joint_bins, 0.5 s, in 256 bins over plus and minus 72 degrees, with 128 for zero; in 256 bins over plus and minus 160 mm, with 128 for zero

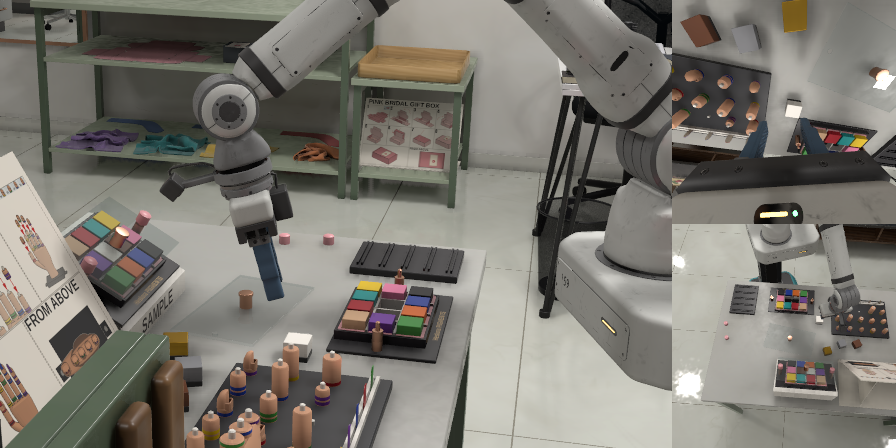R joints -6 40 89 5 65 8, 597 78 98, -25 5 -97, -8 -100 -3, 46. Torso joints 481. Camera 744 1344 606, -16 -93 -32, -99 16 3

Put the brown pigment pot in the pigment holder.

115 148 95 121 123 130 107 128
